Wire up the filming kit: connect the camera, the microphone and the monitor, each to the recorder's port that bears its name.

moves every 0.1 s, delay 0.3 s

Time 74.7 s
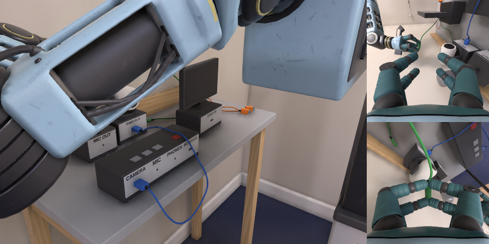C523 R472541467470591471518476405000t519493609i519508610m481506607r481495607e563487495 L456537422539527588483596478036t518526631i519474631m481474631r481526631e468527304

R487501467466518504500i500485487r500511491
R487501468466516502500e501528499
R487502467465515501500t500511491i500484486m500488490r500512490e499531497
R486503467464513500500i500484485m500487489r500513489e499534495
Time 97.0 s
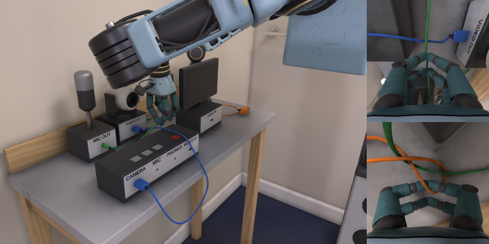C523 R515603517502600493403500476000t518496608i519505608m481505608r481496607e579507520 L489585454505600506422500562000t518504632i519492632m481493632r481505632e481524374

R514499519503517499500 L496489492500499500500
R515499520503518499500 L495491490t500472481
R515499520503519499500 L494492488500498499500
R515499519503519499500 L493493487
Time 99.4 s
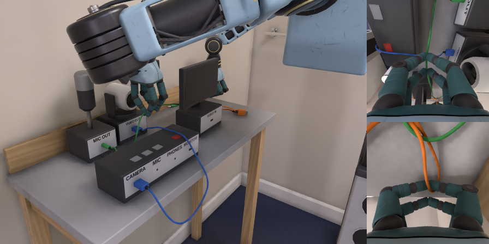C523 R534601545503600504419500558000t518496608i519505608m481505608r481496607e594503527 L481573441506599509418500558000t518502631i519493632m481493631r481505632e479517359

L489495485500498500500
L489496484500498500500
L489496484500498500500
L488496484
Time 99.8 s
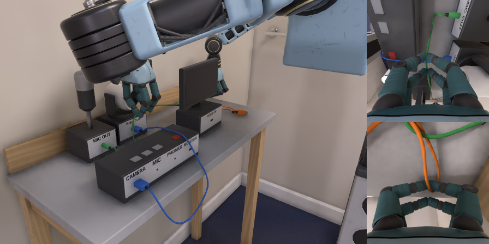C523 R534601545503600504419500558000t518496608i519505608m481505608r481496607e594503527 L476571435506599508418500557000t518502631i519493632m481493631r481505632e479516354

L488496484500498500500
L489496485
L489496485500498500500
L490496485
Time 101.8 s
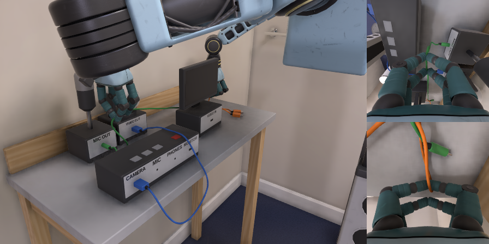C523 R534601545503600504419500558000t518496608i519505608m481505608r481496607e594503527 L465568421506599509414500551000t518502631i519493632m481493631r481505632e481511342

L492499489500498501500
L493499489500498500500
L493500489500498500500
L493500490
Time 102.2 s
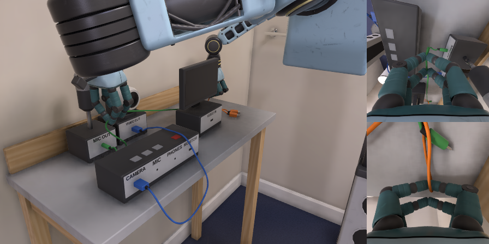C523 R534601545503600504419500558000t518496608i519505608m481505608r481496607e594503527 L462568417505599509413500549000t518502631i519493632m481493631r481505632e482510339

L496500493500499500500
hold
L500499499
hold
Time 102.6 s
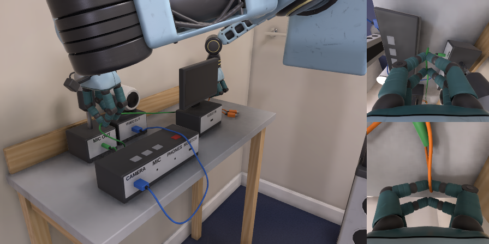C523 R534601545503600504419500558000t518496608i519505608m481505608r481496607e594503527 L459568414505599509412500547000t518502631i519493632m481493631r481505632e483509337

hold
hold
hold
L499500497500499500500
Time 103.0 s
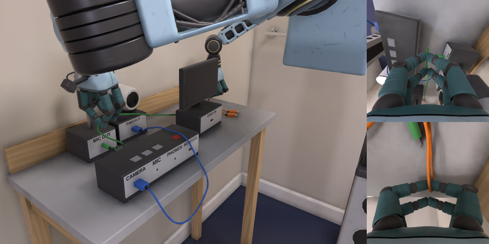C523 R534601545503600504419500558000t518496608i519505608m481505608r481496607e594503527 L458568413505599509412500547000t518502631i519493632m481493631r481505632e483508336

R501499500 L497500494
R503498503502499500500 L495500492500498500500
R506497507503497499500 L495501492
R508497509504496498500 L495501492500498500500
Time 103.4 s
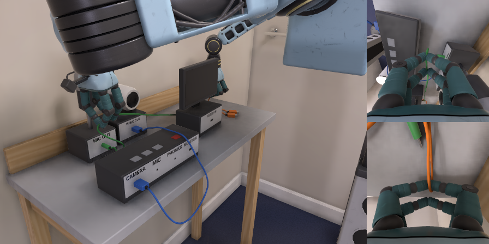C523 R534601545503600504419500558000t518496608i519505608m481505608r481496607e594503527 L458568413505599509411500546000t518502631i519493632m481493631r481505632e483508336

R508497510505495497500 L495501492
R508496511505495497500 L495500492500498501500
R509496511505495497500 L495500492
R509496510504495497500 L495500492500498500500
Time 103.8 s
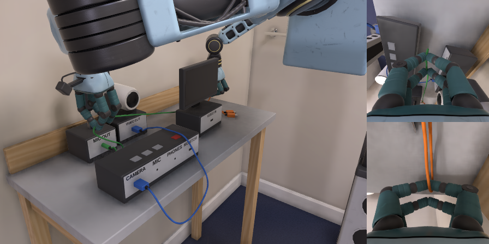C523 R535600547504600507417499556000t518496608i519505608m481505608r481496607e595503528 L456569410505599510411500545000t518502631i519493632m481493631r481505632e484508335

R509496510504496498500 L495501493
R508496510505496498500 L496501495
R508497510505496497500e504501500 L499500497
R508497510505495497500e504502500
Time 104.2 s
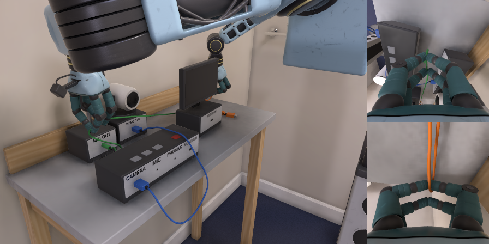C523 R538599551507599513414499551000t518496608i519505608m481505608r481496607e596501528 L454569407505599510410500543000t518502631i519493632m481493631r481505632e485507333

R508497510504495497500
R506497507
hold
hold
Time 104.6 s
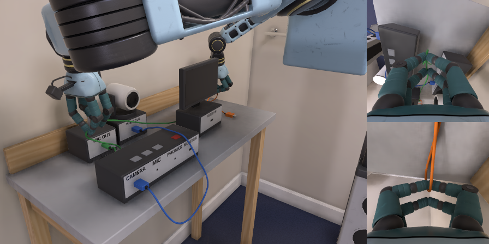C523 R540598555509598519411499546000t518496608i519505608m481505608r481496607e597501528 L453570406505599510409500542000t518502631i519493632m481493631r481505632e485507333

hold
R502492496501501500500
R504484494501501499500
R505478492502501499500
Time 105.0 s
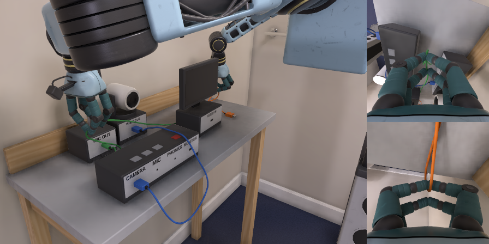C523 R541598557510597521410500543000t518496608i519505608m481505608r481496607e598501528 L453570406505599510409500542000t518502631i519493632m481493631r481505632e485507333

R505477492501501499500
R505477492501502499500
R505478492501502499500
R506478492501502499500
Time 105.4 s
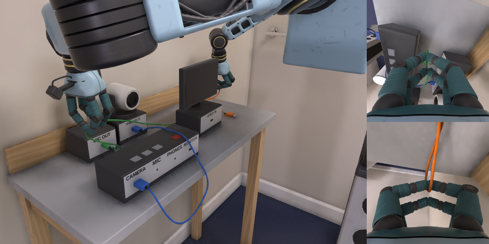C523 R542593555511597523410500544000t518496608i519505608m481505608r481496607e600499529 L453570406505599510409500542000t518502631i519493632m481493631r481505632e485507333

R507479493501502499500
R510479494502502499500
R513480495502502498500
R515481496502503498500
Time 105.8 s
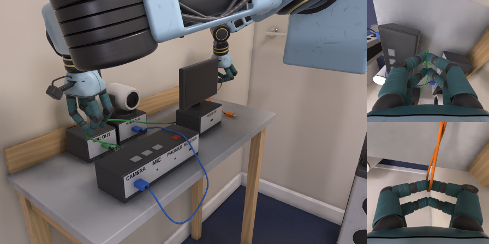C523 R544585553512596524411500546000t518496608i519505608m481505608r481496607e604495530 L453570406505599510409500542000t518502631i519493632m481493631r481505632e485507333

R515482496502503498500
R516482496503503498500
R516482496503503498500
R516482496503503498500
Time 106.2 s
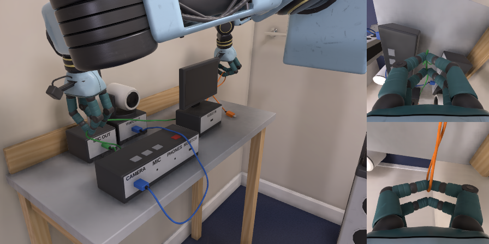C523 R548578551514595526412500548000t518496608i519505608m481505608r481496607e609492531 L453570406505599510409500542000t518502631i519493632m481493631r481505632e485507333

R516482496503503498500 Lm500539468
R516482496503503498500
R515482497502503498500 Lr500461466
R511488498501502498500
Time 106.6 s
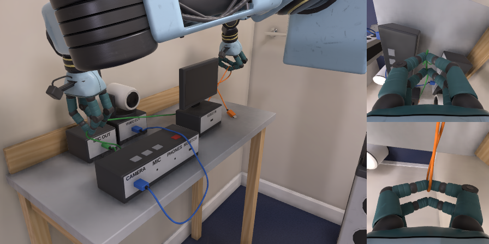C523 R553572550516594529414499551000t518496608i519505608m481505608r481496607e615490531 L453570406505599510409500542000t518502631i519493632m481493631r481505632e485507333

hold
R502498499
hold
hold
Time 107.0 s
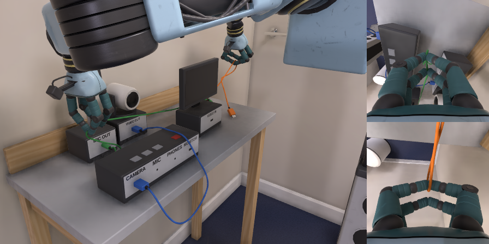C523 R558566549519593531416499554000t518496608i519505608m481505608r481496607e620488530 L453570406505599510409500542000t518502631i519493632m481494631r481504631e485507333

hold
hold
R499504505 L503499501
R496509511501499500500 L504500504
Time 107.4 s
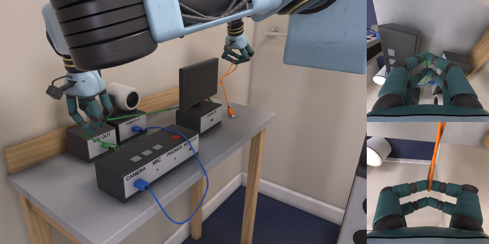C523 R558566549520593531416500554000t518496608i519505608m481505608r481496607e620488530 L453570406505599510409500542000t518502631i519493632m481494631r481504631e485507333

R494512515 L505500506500501500500
R493512517501498500500 L506500506
R493512517501498500500 L506499506500502500500
R493512517501498500500 L507499506
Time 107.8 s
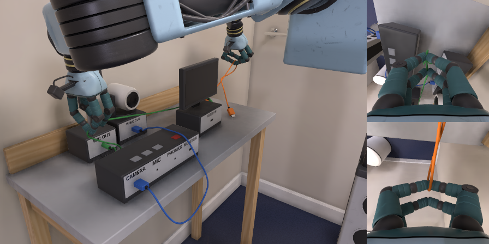C523 R558567550520593532416500554000t518496608i519505608m481505608r481496607e618489530 L454570407505599510409500542000t518502631i519493632m481494631r481504631e485507333

R493512516501498500500 L507499506500502500500
R493512516502498500500 L506500505
R493512516 L504500503
R493512516501498500500
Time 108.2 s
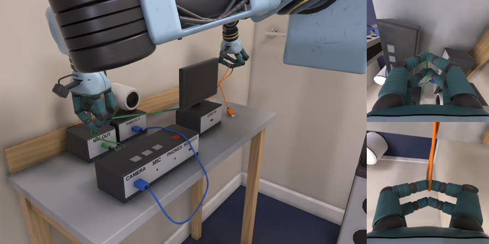C523 R555572557520592533415500552000t518496608i519505608m481505608r481496607e614490531 L455570409505599509410500544000t518502631i519493632m481494631r481504631e484508334

R493512516501498500500
R493512516501498500500
R494512516
R493512516501498500500
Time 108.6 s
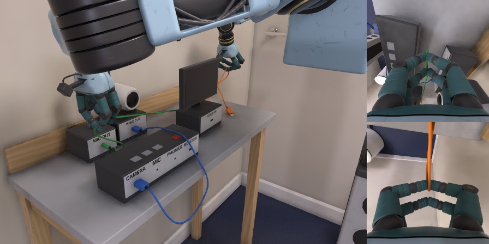C523 R552576563520592534414500550000t518496608i519505608m481505608r481496607e609492531 L457570411505599509411500545000t518502631i519493632m481494631r481504631e484508335

R493512516502498500500
R493512516
R493512517502498500500
R494511516
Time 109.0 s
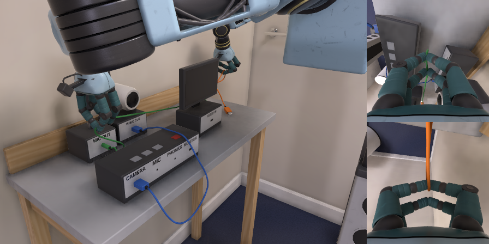C523 R549581569520591535413500549000t518496608i519505608m481505608r481496607e604495530 L457570411505599509411500545000t518502631i519493632m481494631r481504631e484508335

R496507510
R498503504
hold
hold
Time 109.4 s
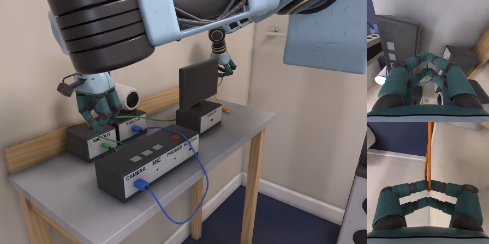C523 R546586575520591537412500547000t518496608i519505608m481505608r481496607e598499529 L457570411505599509411500545000t518502631i519493632m481494631r481504631e484508335

hold
R511500489499506501500 L501499500
R521500479498513503500
R529500471497517503500e526491505
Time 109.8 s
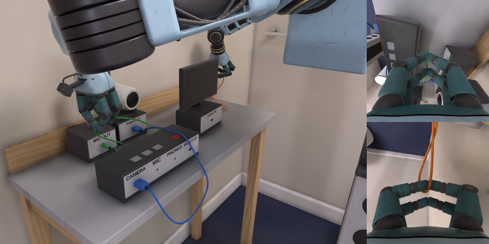C523 R546587576520591537412500547000t518496608i519505608m481505608r481496607e597500528 L457570411505599509411500545000t518502631i519493632m481494631r481504631e484508335

R531499469496519503500 Le498498502
R531500468496519502500 L501499499500500501500
R530501468496520502500
R528502468497520502500
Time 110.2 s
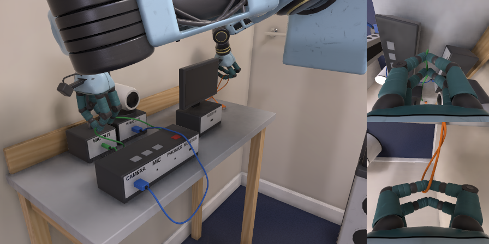C523 R552587569522592533419498559000t518496608i519505608m481505608r481496607e603498530 L457570411505599509411501545000t518502631i519493632m481494631r481504631e484508335

R526503466497520503500 L501500500
R523504464497520503500 L500504501
R520506462497519504500 L500507503
R518507462497519504500 L499510504
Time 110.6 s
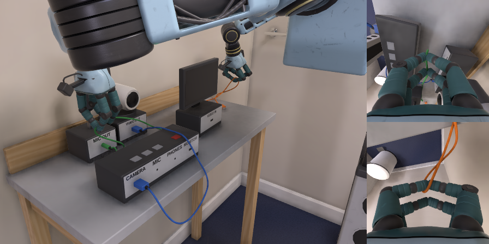C523 R563587558525594524435498576000t518496608i519505608m481505608r481496607e612497531 L457570411505599509411500545000t518502631i519493632m481494631r481504631e484507335

R517507461497519504500 L499511504
R517508461497519504500e515500498 L499511504
R516508461497519503500 L500511504
R514509463498518503500 L500511504
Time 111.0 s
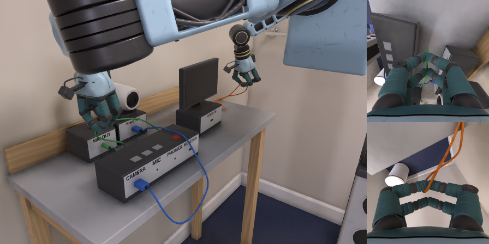C523 R570590545525596515455498589000t518496608i519505608m481505608r481496607e621498530 L456572412505599509411500545000t518502631i519493632m481494631r481504631e483508336

R511510465498516503500 L499511504
R507512467498514504500 L499510504
R504513469499513504500 L499510504
R503513470499513504500 L500507503
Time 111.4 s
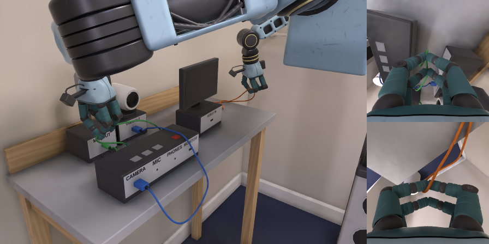C523 R575593532523597507476498597000t518496608i519505608m481505608r481496607e626498530 L456576414505599509411500545000t518502631i519493632m481494631r481504631e483510338

R502513471500513504500
R502514471499513504500
R501514471499512504500
R501514471499512504500
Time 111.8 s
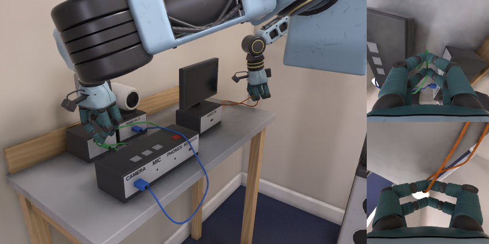C523 R576598521520598503492499600000t518496608i519505608m481505608r481496607e628500529 L455580415505599509411500545000t518502631i519493632m481494631r481504631e482512340

R502513473499512504500t500511490i500483483m500483483r500516484e500512498 Lt501473481i500540468m500538469r500461467
R501508481t500505494i500490489m500490490r500509490 Lt501483488i500530479m500528480r500472479
R501504490t500492500i500505498m500505498r500494499 Lt500502497i500507494m500506494r500496494
Rt500484501i500516501m500517501r500483501 Lt500517500i500489499m500488499r500515499
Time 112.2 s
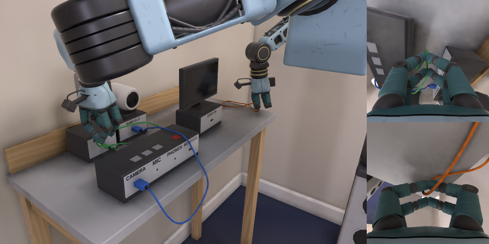C523 R576603511515599500508499600000t519496608i519505608m481505608r481496607e627503529 L455580415505599509411500545000t518502631i519493632m481494631r481504631e482512340

R501500499i500517502m500518502r500483502 Lt500518501i500485500m500485500r500518500
Rt500488501m500514502 Lt500517502i500483501m500483502r500518501
Rt500494501i500507501 Lt500507501i500491501m500491502r500509501
R501499500500501500500 Lt500501500i500497500m500497500r500502500
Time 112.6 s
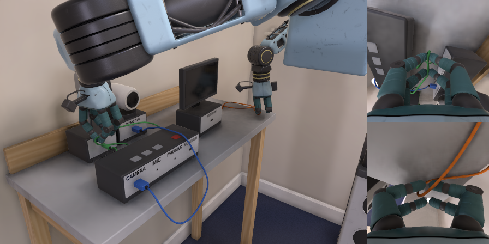C523 R577604507514599498513500599011t518486608i519513608m481513608r481487607e628505529 L455580415505599509411500545006t518512630i519490630m481490629r481510630e482512340

Lm500501500r500499500
Li500501500
hold
R500500499
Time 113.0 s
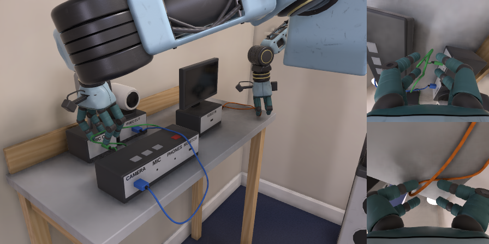C523 R577604507514599498513500599029t519477609i519523609m481523609r481478609e628505528 L455580415505599509411500545028t518522631i519478631m481478631r481522631e482512340

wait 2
R501500498t500496502i500504502m500504502r500496502 Lt500506500i500493500m500493500r500506500
R501499496t500495503i500505503m500504503r500495503 Lt500518500i500481500m500481500r500518500
R500499494t500496502 Lt500529500i500470500m500470500r500529500
R500499494 Lt500536500i500463500m500463500r500537500
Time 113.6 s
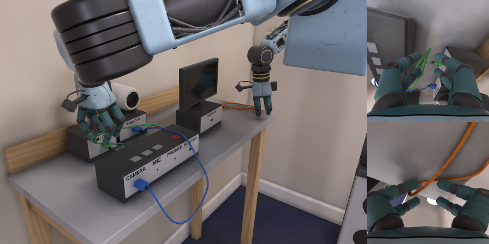C523 R577604507514599498514500599029t519477609i519523609m481523609r481477609e628505529 L455580415505599509411500545027t518522631i519479631m481479631r481522631e482512340

R500499494 Lt500524500i500471500m500471500r500529500
R500498494 L501498499t500515499i500482499m500482499
R500493495 L501492499
R500487496 L501486499
